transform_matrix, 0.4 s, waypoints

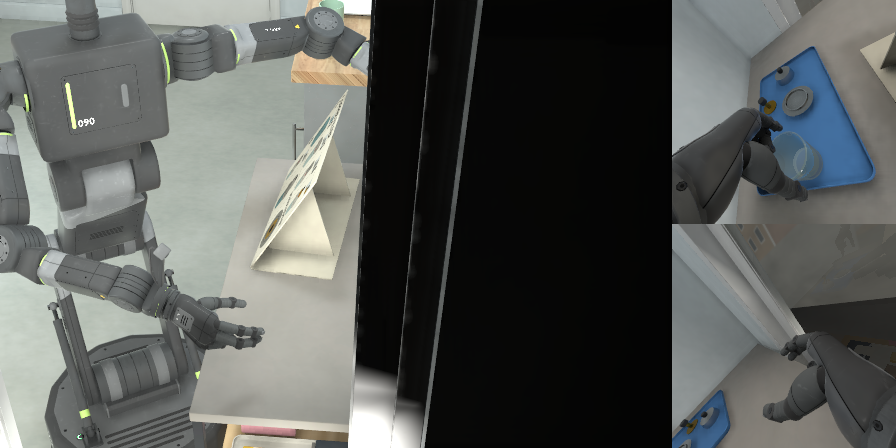R 613 99 168, 7 94 -34, 100 -7 0, 77, tips 15 1 124, 24 92 125, 7 93 125, -10 40 67, -21 39 60. L 320 675 93, 0 0 -100, -95 32 0, 64, tips 15 7 124, 15 -99 126, 6 -43 74, -10 -41 66, -22 -39 60. Base. Camera 1769 -350 1311, -70 38 -60, 46 89 3
right matrix: 0.020 0.998 0.065 0.613 0.341 -0.068 0.938 0.099 0.940 0.003 -0.342 0.168; gripper: 0.077; thumb: 0.015 0.001 0.124; index: 0.024 0.092 0.125; middle: 0.007 0.093 0.125; ring: -0.010 0.040 0.067; little: -0.021 0.039 0.060
left matrix: -0.320 -0.947 -0.001 0.320 -0.947 0.320 -0.004 0.675 0.004 0.000 -1.000 0.093; gripper: 0.064; thumb: 0.015 0.007 0.124; index: 0.015 -0.099 0.126; middle: 0.006 -0.043 0.074; ring: -0.010 -0.041 0.066; little: -0.022 -0.039 0.060
base: 0.000 0.000 0.000

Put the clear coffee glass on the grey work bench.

right index: 0.024 0.092 0.126; middle: 0.006 0.093 0.125; ring: -0.010 0.040 0.066; little: -0.021 0.040 0.060
left matrix: -0.319 -0.948 0.000 0.320 -0.948 0.319 -0.002 0.676 0.002 -0.001 -1.000 0.081; index: 0.015 -0.102 0.125; little: -0.021 -0.039 0.060
